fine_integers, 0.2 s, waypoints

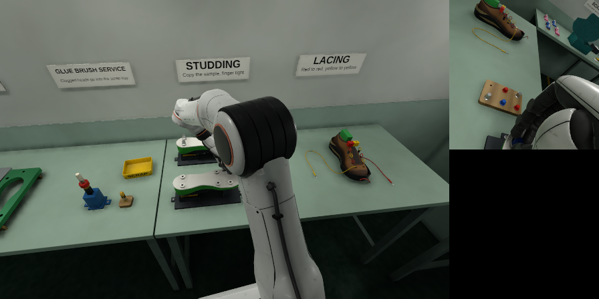R 584 -5 144, 1 -1 -100, -39 -92 0, 6, tips 21 52 176, 34 79 178, 9 79 178, -14 58 81, -31 59 73. Base. Camera 24 138 761, 73 -17 -67, -22 -97 0
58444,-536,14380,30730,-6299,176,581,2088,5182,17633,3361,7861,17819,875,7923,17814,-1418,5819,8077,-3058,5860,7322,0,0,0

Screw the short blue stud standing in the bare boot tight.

58426,-588,14320,25012,-18930,14,0,2208,6175,17327,3257,7337,17628,845,7303,17512,-1451,6062,7950,-2981,5845,7354,87,59,2
